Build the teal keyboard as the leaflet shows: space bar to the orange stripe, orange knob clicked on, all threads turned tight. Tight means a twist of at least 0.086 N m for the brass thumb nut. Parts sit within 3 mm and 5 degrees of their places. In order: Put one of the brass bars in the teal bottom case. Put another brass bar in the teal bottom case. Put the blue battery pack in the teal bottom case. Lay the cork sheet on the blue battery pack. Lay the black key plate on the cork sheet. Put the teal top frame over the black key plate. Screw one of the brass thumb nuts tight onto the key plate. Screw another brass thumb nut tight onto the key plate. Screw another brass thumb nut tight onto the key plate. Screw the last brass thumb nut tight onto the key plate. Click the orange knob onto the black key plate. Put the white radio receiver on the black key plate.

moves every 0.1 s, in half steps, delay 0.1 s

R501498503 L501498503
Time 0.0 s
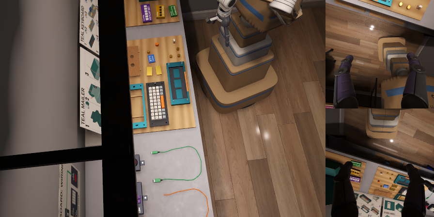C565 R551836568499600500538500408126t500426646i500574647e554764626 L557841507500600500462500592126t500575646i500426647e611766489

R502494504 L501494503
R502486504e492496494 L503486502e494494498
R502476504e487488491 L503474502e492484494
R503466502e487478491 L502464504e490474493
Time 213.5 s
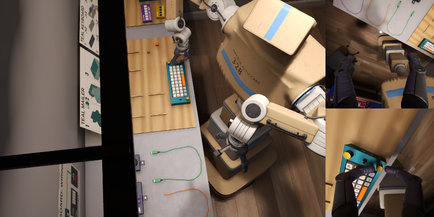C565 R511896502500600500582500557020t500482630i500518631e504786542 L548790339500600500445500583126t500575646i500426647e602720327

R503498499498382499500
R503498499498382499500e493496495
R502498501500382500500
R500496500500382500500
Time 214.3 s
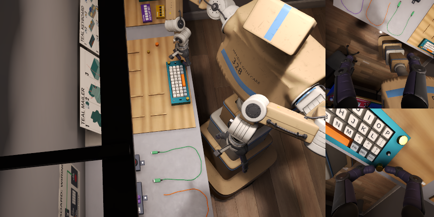C565 R511896502500600500433500574020t500482630i500518631e503786541 L549790339500600500445500583126t500575646i500426647e602720327

R503496499
R503496499500500500500
hold
Rt500505500i500494499
hold
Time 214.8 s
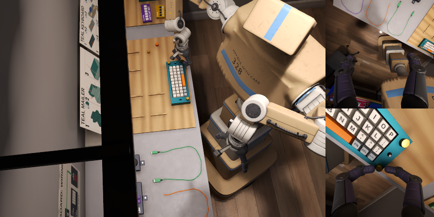C565 R511896502500600500430500571020t500482630i500518631e503786541 L548790339500600500445500583126t500575646i500426647e602720327

hold
R503498499500502500500t500498500i500495500
R502498501500512500500t500501498i500496498
R503496502500552500500t500506496i500490494
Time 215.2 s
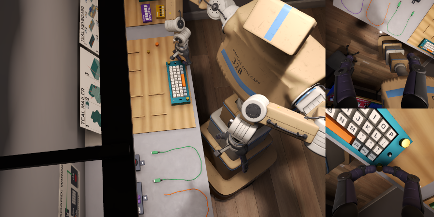C565 R511896502500600500431500572013t500484630i500513631e503786541 L549790339500600500445500583126t500575646i500426647e602720327

R504496501501594503500t500512493i500484489
R504496498501614503500i500484490
R504496498502618501500t500512494i500483490
R503496499500618500500
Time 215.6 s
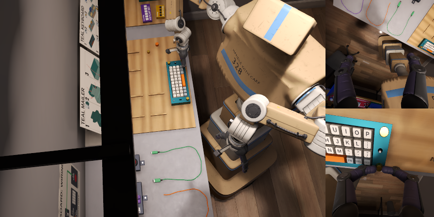C565 R511896502500600500494500600010t500485629i500512630e503786542 L549790339500600500445500583126t500575646i500426647e602720327

R503496499501618503500t500512493i500482489
R503498499502618501500
R503498499502620501500
R503498499502616501500
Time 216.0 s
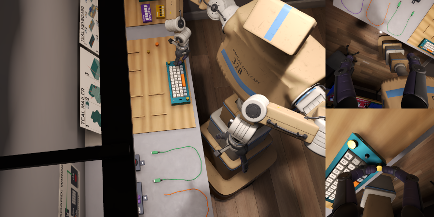C565 R512896502500600500574500568010t500486630i500512630e503786542 L549790339500600500445500583126t500575646i500426647e602720327

R503498499502620501500
R503498499501620503500
R503498499501618503500
R503498499500620500500
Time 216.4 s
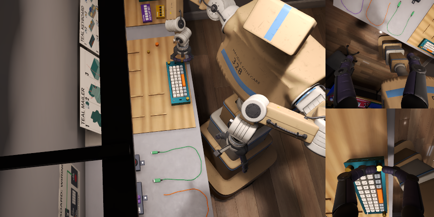C565 R512896502500600500599500485010t500486630i500512630e504786542 L548790339500600500445500583126t500575646i500426647e602720328

R501498498500620500500
R503498499502620501500e492498494
R503498499502616501500
R502498501502618501500
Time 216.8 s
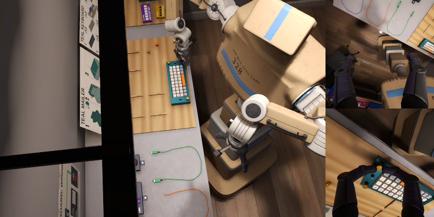C565 R511896501500600500550500413010t500486630i500512630e503786541 L548790339500600500445500583126t500575646i500426647e602720327

R502498501502618501500
R502498501501618503500
R502498501499618502500
R502498501500620500500
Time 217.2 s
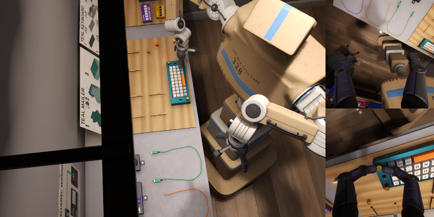C565 R511896501500600500454500411010t500486630i500512630e503786541 L548790339500600500445500583126t500575646i500426647e602720327

R502498501502620501500
R502498501502618501500
R502498501501618503500
R502498501501620503500
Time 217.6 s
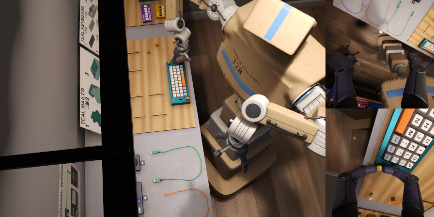C565 R511896502500600500405500469010t500486630i500512630e503786541 L548790339500600500445500583126t500575646i500426647e602720327

R502498501500612500500
R503498499500570500500
R503498499500526500500
hold
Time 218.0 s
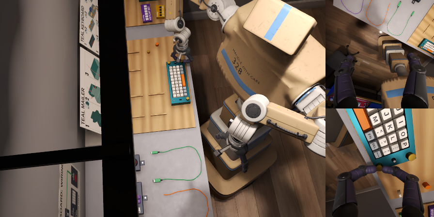C565 R511896502500600500406500533010t500486630i500512630e504786542 L548790339500600500445500583126t500575646i500426647e602720327

hold
Rt500509495i500486492
R503498499499496502500t500503498i500495497
R503498499500490500500t500499500i500501500
R503498499500478500500t500497500i500503500
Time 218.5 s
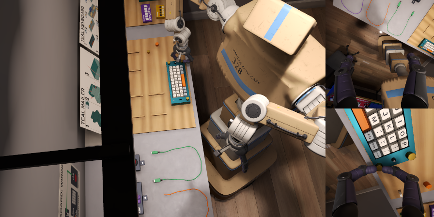C565 R511896502500600500405500533010t500486630i500512630e504786542 L548790339500600500445500583126t500575646i500426647e602720327

R503498499500440500500t500495500i500505500
R503498499500402500500
R501498498500388500500t500498500
R501498498498384499500
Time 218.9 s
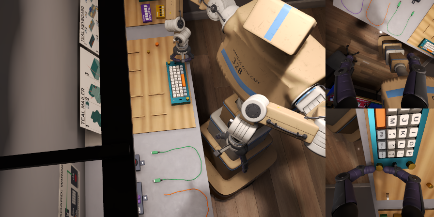C565 R511896502500600500400500490018t500481630i500516630e504786542 L548790339500600500445500583126t500575646i500426647e602720327

R504496498498382499500t500501500
R506496499500380500500
R504498501500382500500
R503498499498382499500e493496495
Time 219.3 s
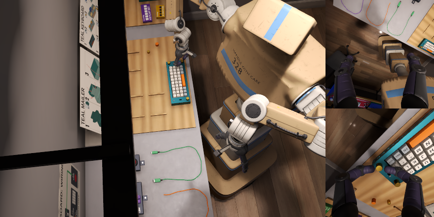C565 R511896501500600500445500417019t500481630i500517630e504786542 L548790339500600500445500583126t500575646i500426647e602720327

R503498499500384500500
R503496499500386500500
R504496501501384498500
R503498499500384500500
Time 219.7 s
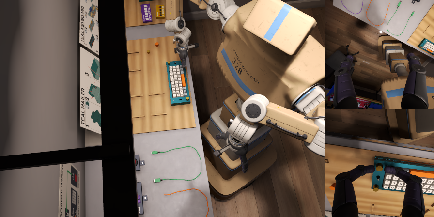C565 R511896501500600500530500405019t500482630i500517630e503786541 L548790339500600500445500583126t500575646i500426647e602720327

R504498501498384499500
R504498501498382499500
R503498499500384500500
R502496501500384500500
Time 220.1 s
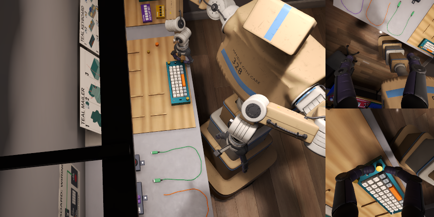C565 R512896502500600500593500463019t500482630i500517630e503786541 L548790339500600500445500583126t500575646i500426647e602720327

R502496501500384500500
R502498501500382500500
R503498499498384499500
R503496499498382499500
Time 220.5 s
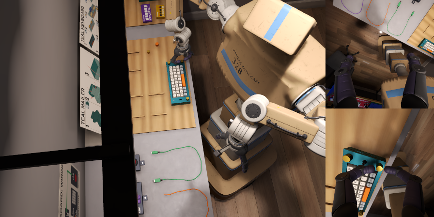C565 R511896502500600500588500548019t500482630i500517630e503786541 L548790339500600500445500583126t500575646i500426647e602720327

R502496501500382500500
R502498501500382500500
R503498499500382500500
R503498499498382499500
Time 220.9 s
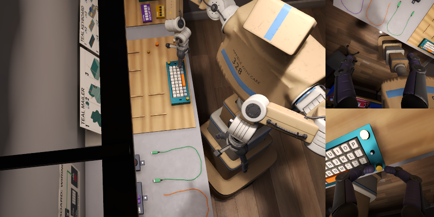C565 R511896502500600500519500598019t500482630i500517630e503786542 L548790339500600500445500583126t500575646i500426647e602720327

R501498498498384499500
R500496500500390500500
R502496501500434500500
R503498499500476500500
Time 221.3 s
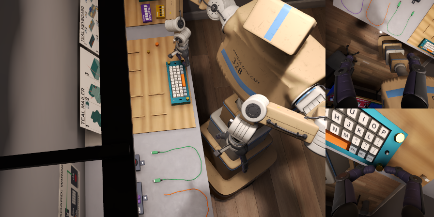C565 R511896502500600500438500578019t500482630i500517630e504786542 L548790339500600500445500583126t500575646i500426647e602720327

hold
hold
Rt500505500i500495500
hold
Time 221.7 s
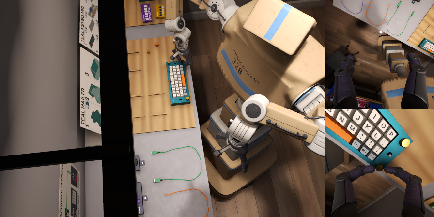C565 R511896502500600500430500571019t500482630i500517630e503786542 L548790339500600500445500583126t500575646i500426647e602720327

R503496499500502500500
R502496501500512500500t500498500i500495500
R502496501500552500500t500503498i500494497
R503496499502594501500t500508495i500487492
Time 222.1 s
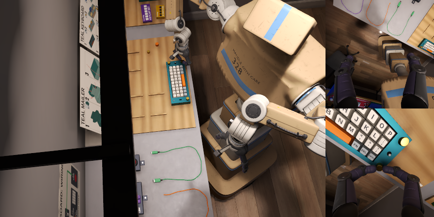C565 R511896502500600500437500577012t500484630i500513631e504786542 L549790339500600500445500583126t500575646i500426647e602720327

R504496501502614501500t500512492i500483488
R504498501501618503500t500510494i500486491
R504498501501620503500t500512494i500483490
R506496499502618501500t500512493i500482489
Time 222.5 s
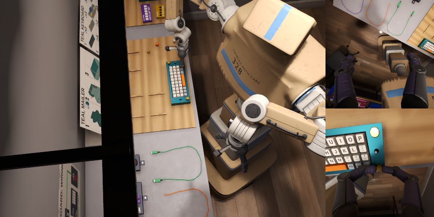C565 R511896502500600500516500599010t500485629i500512630e504786542 L548790339500600500445500583126t500575646i500426647e602720327

R504496498500620500500
R504498498500618500500t500512493i500482488
R504498498502618501500
R504498498502620501500
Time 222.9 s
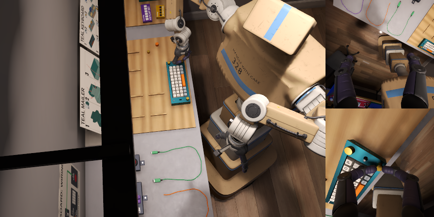C565 R512896502500600500587500549010t500486630i500512631e504786542 L548790339500600500445500583126t500575646i500426647e602720327

R504498498501618503500
R504498498501618503500
R501498498500616500500
R501498498500618500500
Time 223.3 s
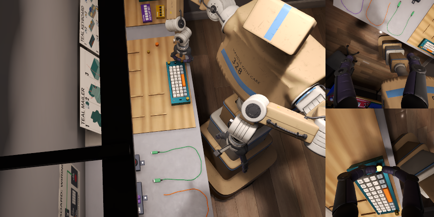C565 R512896502500600500593500463010t500486630i500512631e504786542 L548790339500600500445500583126t500575646i500426647e602720327

R501498498502620501500
R501498498502620501500
R501498498502618501500
R500498500502618501500
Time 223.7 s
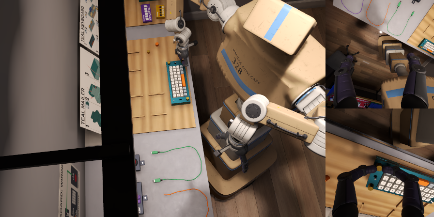C565 R512896501500600500529500404010t500486630i500512631e504787542 L549790339500600500445500583126t500575646i500426647e602720327

R500498500499618502500
R500498500501618503500e496496499
R502498501502618501500
R502498501500618500500
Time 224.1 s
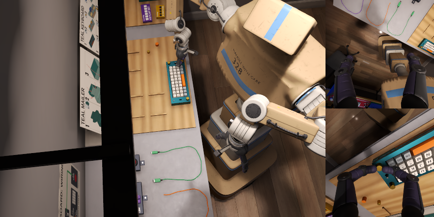C565 R511896501500600500444500417010t500486630i500512631e504787542 L549790339500600500445500583126t500575646i500426647e602720327

R502498501500618500500
R502498501502620501500
R502498501501618503500
R503498502501612503500
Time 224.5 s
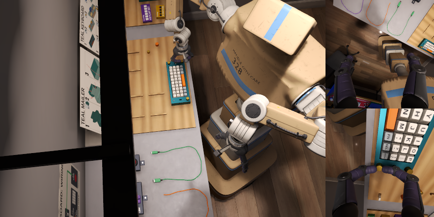C565 R511896501500600500400500492010t500486630i500512631e504787542 L548790339500600500445500583126t500575646i500426647e602720327

R503498502502568501500
R502498501500526500500
hold
hold
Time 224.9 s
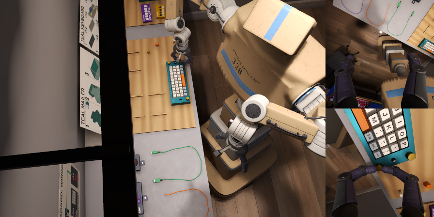C565 R511896502500600500406500534010t500486630i500512631e504786542 L548790339500600500445500583126t500575646i500426647e602720327

Rt500509494i500486491
R503498499502496501500t500503498i500495497
R503498499500490500500t500499500i500501500
R503498499500478500500t500497500i500503500
R503498499500440500500t500495500i500505500
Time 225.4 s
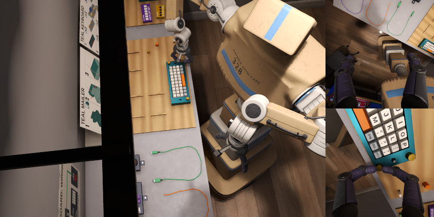C565 R511896502500600500405500530011t500485630i500512631e504787542 L548790339500600500445500583126t500575646i500426647e602720327

R503498499500402500500
R503498499498386499500t500498500
R504498498498384499500i500502500
R504498498500384500500t500501500
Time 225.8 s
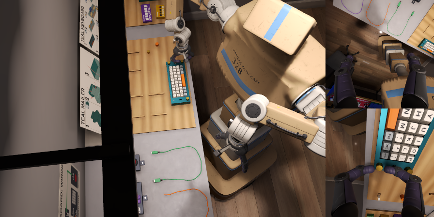C565 R511896502500600500405500468020t500481630i500517631e504787542 L548790339500600500445500583126t500575646i500426647e602720327

R504496498500382500500
R503496499499384497500
R503498499501382498500
R503498499500382500500
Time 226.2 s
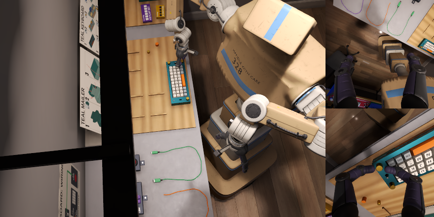C565 R511896501500600500464500407020t500482630i500518631e504787542 L548790339500600500445500583126t500575646i500426647e602720327

R504496501498382499500
R504496501498382499500e495496494
R504498501500384500500
R503498499500386500500
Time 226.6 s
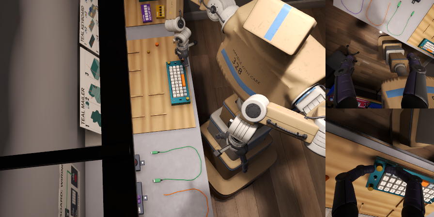C565 R512896502500600500550500414020t500482630i500518631e504786542 L549790339500600500445500583126t500575646i500426647e602720327

R504498501500384500500
R502498501500382500500
R503496502500384500500
R504496501499384497500
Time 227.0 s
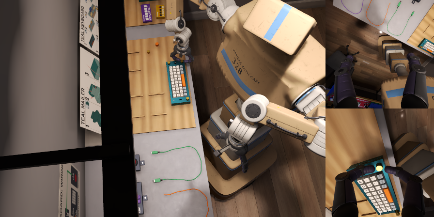C565 R511896502500600500599500484020t500482630i500518631e504786542 L548790339500600500445500583126t500575646i500426647e602720327

R502498501499382497500
R500498500500382500500
R500496500499384502500
R503496499498384499500
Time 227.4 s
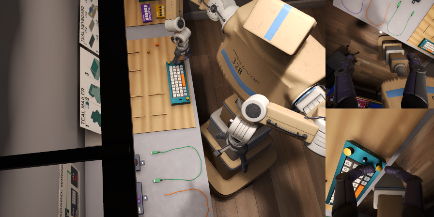C565 R511896502500600500575500566020t500482630i500518631e504786542 L548790339500600500445500583126t500575646i500426647e602720327

R503498499498384499500
R502498501498382499500
R502498501500380500500
R503498499500384500500
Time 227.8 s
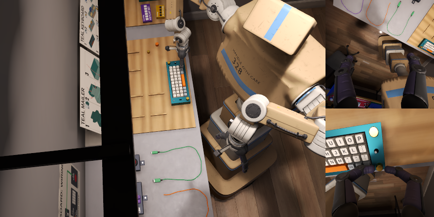C565 R511896502500600500497500600020t500482630i500518631e504786542 L548790339500600500445500583126t500575646i500426647e602720327

R501496498500390500500
R501496498500430500500
hold
R503498499
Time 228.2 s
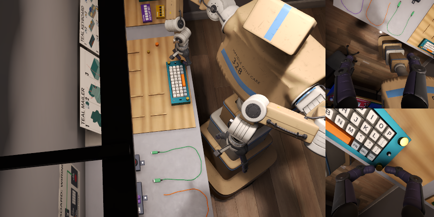C565 R511896502500600500431500572020t500482630i500518631e504786542 L548790339500600500445500583126t500575646i500426647e602720327

hold
R503498499500500500500t500505500i500495500
hold
Ri500495500
R502496501500502500500t500498500i500495500
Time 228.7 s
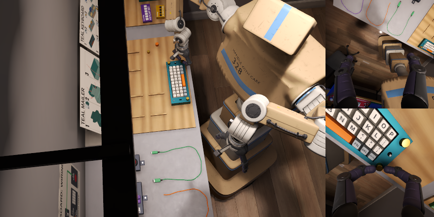C565 R511896502500600500430500571014t500485630i500515631e504787542 L548790339500600500445500583126t500575646i500426647e602720327

R502496501500512500500t500501499i500496498
R502496501500550500500t500507495i500489493
R503496499499588502500t500513492i500483488
R504498501501606503500t500510494i500486491
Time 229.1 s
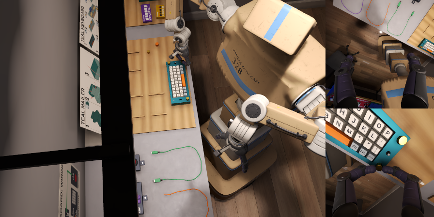C565 R511896502500600500443500582011t500485629i500512630e504786542 L548790339500600500445500583126t500575646i500426647e602720327

R504498501502610501500t500511494i500484491
R503496499502610501500t500512494i500483490
R503496499502608501500
R503498499502610501500t500513492i500481488
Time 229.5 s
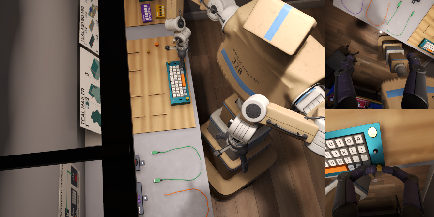C565 R511896502500600500520500598010t500486630i500512630e504786542 L548790339500600500445500583126t500575646i500426647e602720327

R503498499500610500500
R503498499499610502500t500514491i500479486
R503498499501612503500e493498495
R503498499502612501500
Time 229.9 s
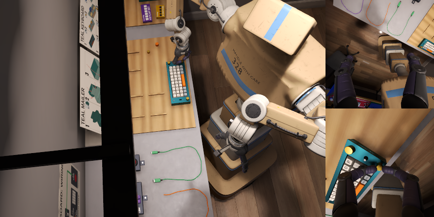C565 R511896502500600500586500552010t500486630i500513631e505786542 L548790339500600500445500583126t500575646i500426647e602720327

R503498499502612501500
R503498499502610501500
R503498499500610500500
R503498499500610500500
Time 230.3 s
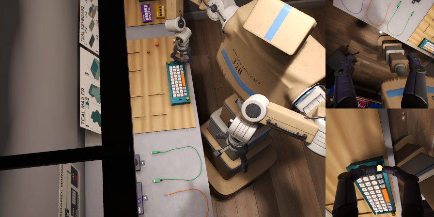C565 R512896502500600500595500470010t500486630i500513631e504786542 L548790339500600500445500583126t500575646i500426647e602720328

R503498499502608501500
R503498499502594501500
R503498499500580500500
R503500499499570502500
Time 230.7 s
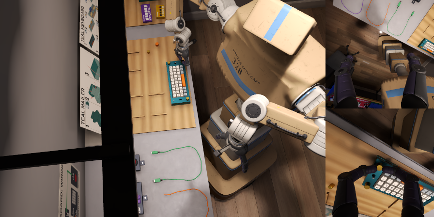C565 R511896501500600500540500409010t500486630i500513631e504786542 L548790339500600500445500583126t500575646i500426647e602720328

R503500499499570502500
R503500499500570500500
R501500498500570500500
R501500498502570501500
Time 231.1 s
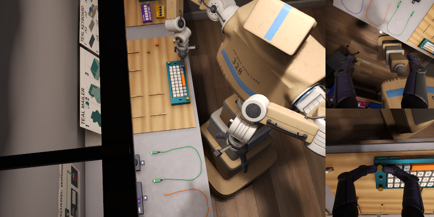C565 R511896501500600500495500400010t500486630i500513631e504786542 L549790339500600500445500583126t500575646i500426647e602720328

R503498499502572501500
R503498499500570500500
R500500500500570500500
R500500500501570503500
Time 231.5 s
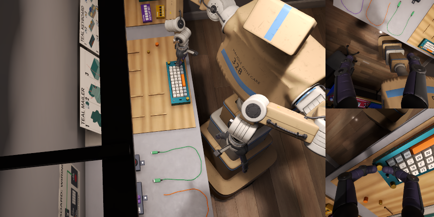C565 R511896501500600500445500416010t500486630i500512631e504787542 L548790339500600500445500583126t500575646i500426647e602720328

R502500501501568503500
R502500501500552500500
R503498499500500500500
hold
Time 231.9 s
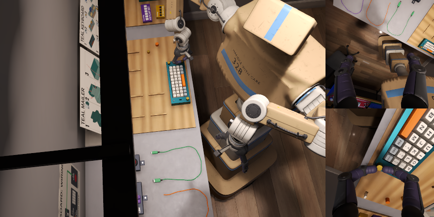C565 R511896502500600500414500450010t500486630i500513631e504786542 L549790339500600500445500583126t500575646i500426647e602720328

R503498499
hold
hold
R503498499500502500500
R503498499500510500500
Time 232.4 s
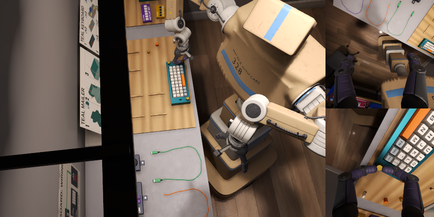C565 R511896502500600500417500444010t500486630i500512631e504787542 L548790339500600500445500583126t500575646i500426647e602720328

R502498501500520500500
R502498501500526500500
R503498499501526503500
R503498499501518503500
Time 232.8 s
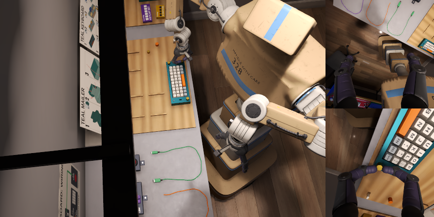C565 R511895502500600500411500455010t500486630i500513631e504786542 L549790339500600500445500583126t500575646i500426647e602720328

R503498499500508500500
hold
hold
Rt500507496i500488494
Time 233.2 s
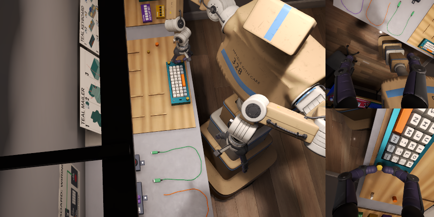C565 R511895502500600500408500461010t500486630i500513631e504786542 L548790339500600500445500583126t500575646i500426647e602720328

Rt500501500i500499500
Rt500498500i500502500
Rt500495500i500505500
Rt500491501i500509500
Rt500493500
